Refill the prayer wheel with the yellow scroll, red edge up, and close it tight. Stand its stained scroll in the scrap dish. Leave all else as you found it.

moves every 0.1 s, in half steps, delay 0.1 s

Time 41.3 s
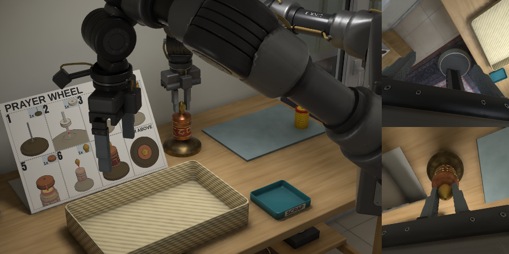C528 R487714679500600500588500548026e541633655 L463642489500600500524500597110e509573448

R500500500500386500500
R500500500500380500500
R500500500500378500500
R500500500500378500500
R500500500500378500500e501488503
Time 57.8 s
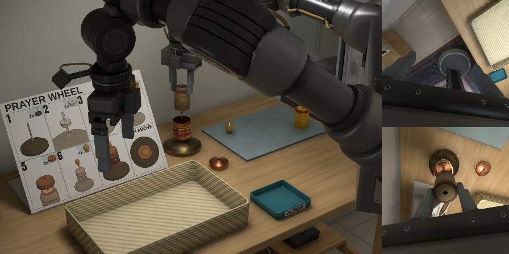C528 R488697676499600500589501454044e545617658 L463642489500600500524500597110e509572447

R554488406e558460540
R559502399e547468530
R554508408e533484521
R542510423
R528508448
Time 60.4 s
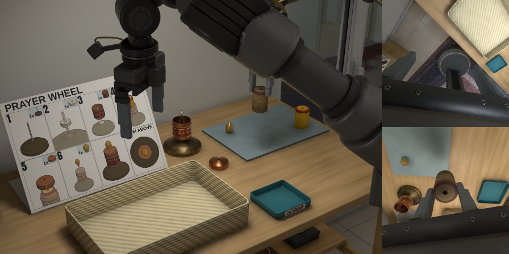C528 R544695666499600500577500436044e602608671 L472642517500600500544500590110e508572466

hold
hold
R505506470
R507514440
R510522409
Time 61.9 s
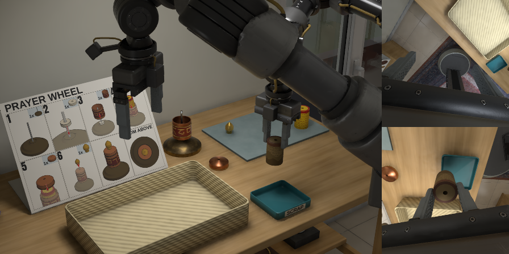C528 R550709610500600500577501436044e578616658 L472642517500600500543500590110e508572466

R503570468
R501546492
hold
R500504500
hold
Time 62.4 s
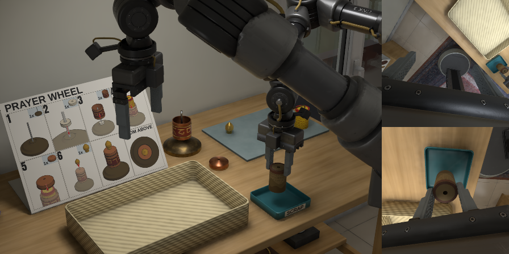C528 R551722602500600500577500436044e571627652 L472642517500600500544500590110e508572466

hold
R510522501
R520542502e500520500
R520554502
R508546501
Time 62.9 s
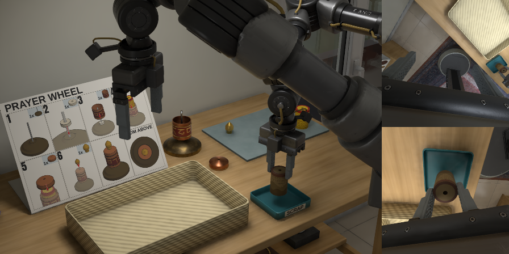C528 R553725602500600500577500436044e571630653 L472642517500600500543500590110e508572466

R502536498
R500524498
hold
hold
hold
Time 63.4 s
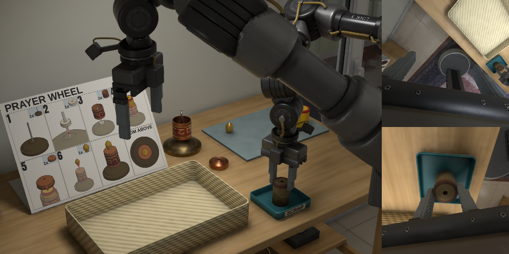C528 R554733602500600500577500436044e571635652 L472642517500600500544500590110e508572466

hold
hold
R500504502
hold
hold
hold
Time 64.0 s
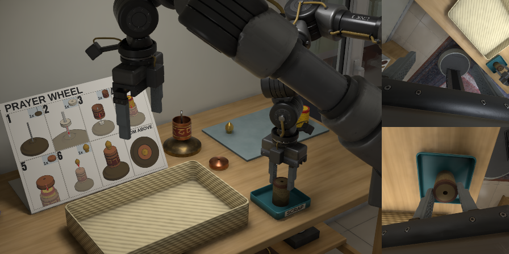C528 R554733602500600500577500436044e571635652 L472642517500600500543500590110e508572466

R502504500502500500517
hold
hold
R500504502500500500500
hold
R500502500
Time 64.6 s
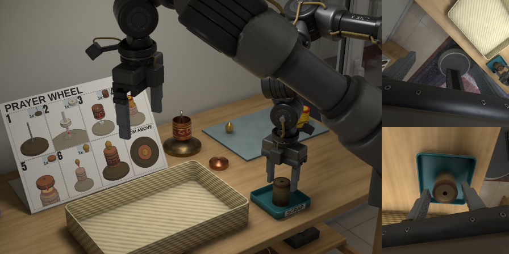C528 R554733602500600500577500436061e571636652 L472642517500600500544500590110e508572466

R502488502
R503462506
R507446529
R519450564500502500500
R527466598
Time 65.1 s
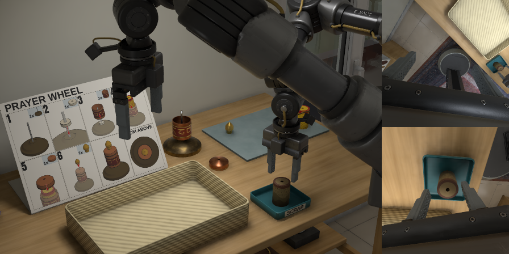C528 R555725605499600500577501436061e573631654 L471642517500600500544500590110e508572466

R532482612500504500500
R533494616e603476568
R531498616
R532498614500502498500
R532498614500504500500
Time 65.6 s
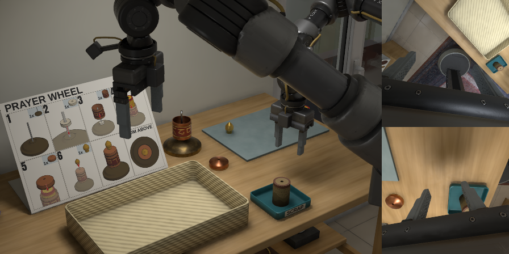C528 R563721633499600500576501435061e596625671 L472642517500600500544500590110e507572466

R533498616500504500500
R533498618
R531498616500502500500
R532498614502504500500
R532498614e561492509
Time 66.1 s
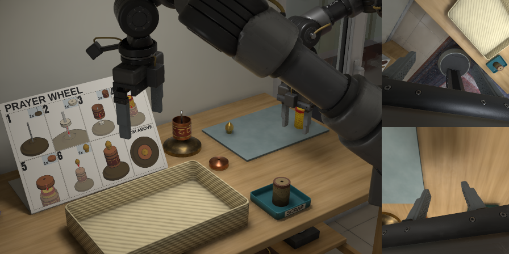C528 R571720661499600499574500433061e620625679 L472642517500600500544500590110e507572466

R532498614e552490506
R531498616500502500500
R531498616500504500500
R534500614
R532504614502504500500
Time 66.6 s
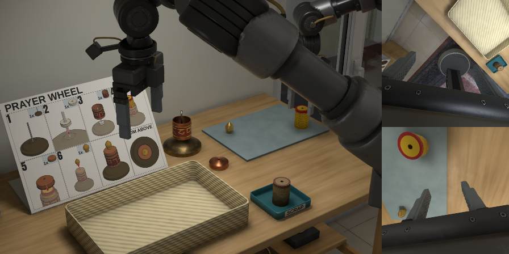C528 R579719689499600499572500431061e633624681 L472642517500600500544500590110e508573466

R527514598
R518530570
R510532539
R504522519
hold
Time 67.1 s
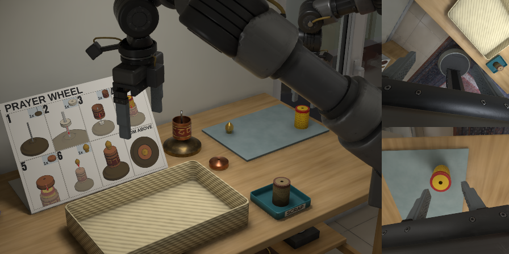C528 R584724707499600500571500430061e633627681 L472642517500600500544500590110e508573466

hold
hold
hold
R499516508
R498532514
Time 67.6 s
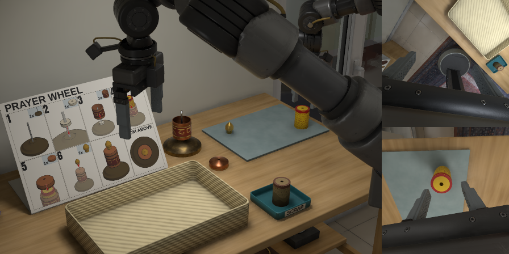C528 R584724707499600500571501430061e633628681 L472642517500600500543500590110e508573466

R499540512498500498500
R499538506
R500524502
hold
hold
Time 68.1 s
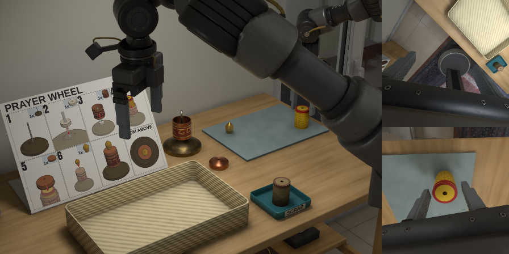C528 R584732709500600499571499430061e628632681 L472642517500600500544500590110e508573466

hold
hold
R498502500500500500460
R498502500500500500460
R500502498500500500460
R500502498500500500460
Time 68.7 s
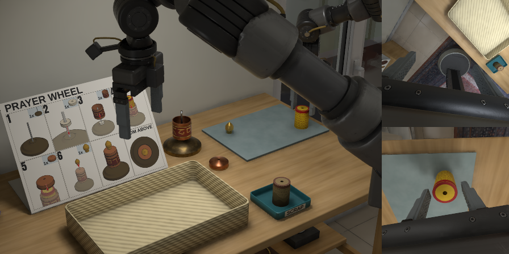C528 R584731709500600500571500430059e628632681 L472642517500600500544500590110e508573466

R502502500500500500460
R500502500500500500490
R500488500500500500490
R500464500500500500490
R498436500
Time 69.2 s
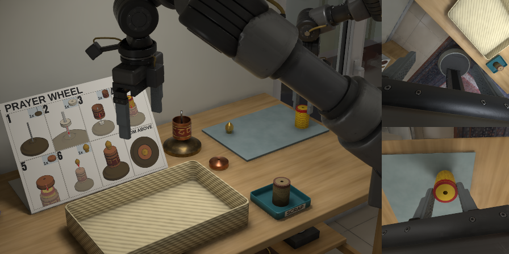C528 R584730709500600500571500430043e629631681 L472642517500600500544500590110e508573466

R496416498e518448500
R486408496
R473412493
R459432489
R453458489
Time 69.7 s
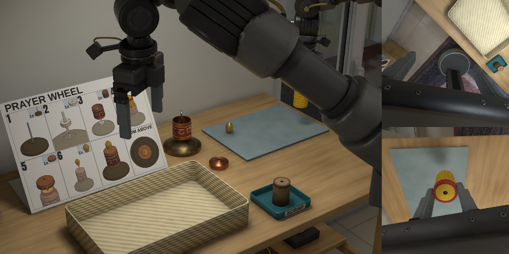C528 R581710708500600500571500430043e631621681 L472642517500600500543500590110e508572466

R463484492
R478498496502500500500
hold
hold
hold
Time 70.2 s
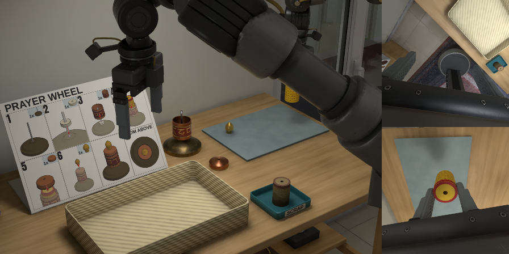C528 R574706707500600500571500430043e625619680 L472642517500600500544500590110e508572466

B500500501
B504500510
B512500527
R494502497 L498504498 B520501547
B525502563
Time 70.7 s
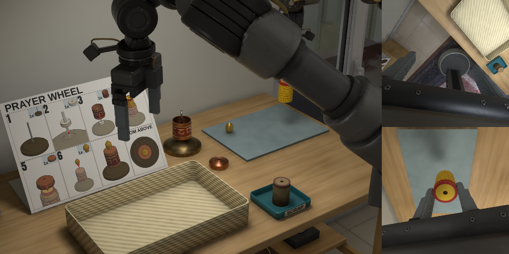C528 R565706707499600500574501433043e620619681 L470641512500600500540500592110e507572464

R487502496 L489508492 B527502569
B526502564
B522502555
B515501538
R509500503 L509498505 B506501517
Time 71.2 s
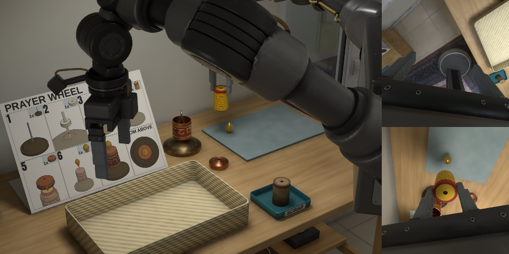C528 R514706693500600501587500450043e574619680 L462642483500600500520500598110e510572445

hold
R509500504 L506500507
hold
hold
R496502499
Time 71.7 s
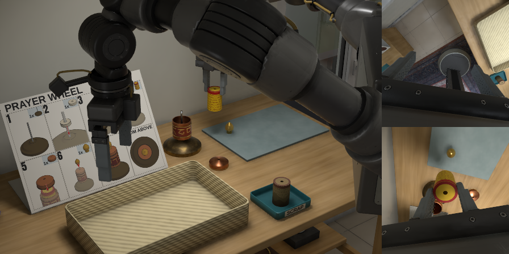C528 R512706692500600500587500451043e568619679 L463642482500600500518500598110e511572442

hold
hold
R500498500
R488482493500496500500
R471466482500490500500
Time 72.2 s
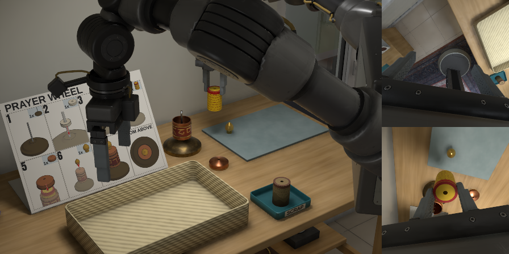C528 R512706692500600500587500451043e568619679 L463642482500600500519500598110e510573442

R444458467500484500500
R424462457500482500500
R412470451500480500500
R412482451500480500500
R428500459500486500500
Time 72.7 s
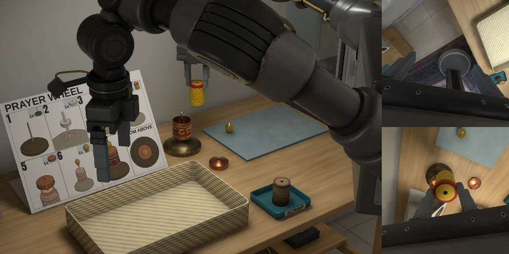C528 R496697684500600500593500464043e556614672 L462642482500600500519500598110e510573442

R451516472500492500500
R475518486
hold
hold
hold
